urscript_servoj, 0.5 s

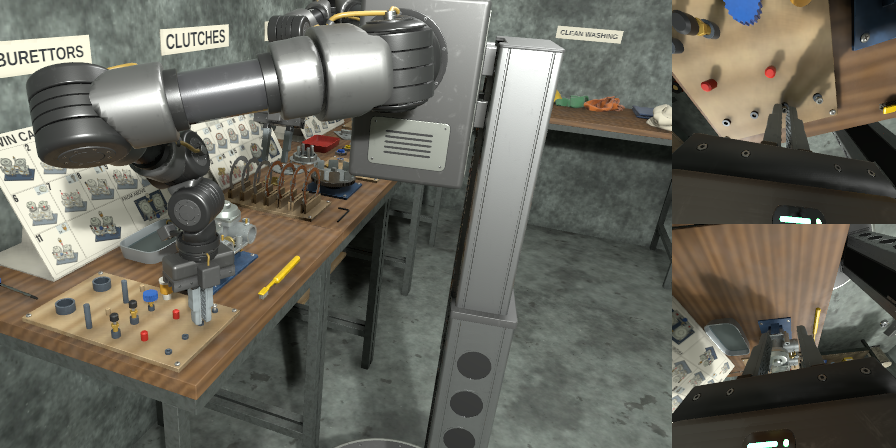R joints 97 49 -105 136 -60 -3 85, 379 -203 1049, 0 34 -94, -100 0 0, 36. L joints 81 31 -120 122 -63 -24 139, 365 226 881, 0 0 -100, -62 -79 0, 8. Torso joints 851. Base. Camera -20 986 1428, 18 -90 -40, -97 -23 6
servoj([1.6902, 0.8575, -1.8376, 2.3764, -1.0435, -0.0439, 1.4798]) # right
rq_move(172) # right
servoj([1.4126, 0.5493, -2.0988, 2.1276, -1.1015, -0.4256, 2.4178]) # left
rq_move(237) # left
set_torso([0.851])
set_base([0.000, 0.000, 0.0000])

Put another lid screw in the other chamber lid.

servoj([1.6892, 0.8602, -1.8380, 2.3741, -1.0427, -0.0426, 1.4749]) # right
servoj([1.5132, 0.4655, -2.0447, 2.2032, -1.1870, -0.3282, 2.5525]) # left
rq_move(255) # left
set_base([0.000, 0.000, -0.0002])
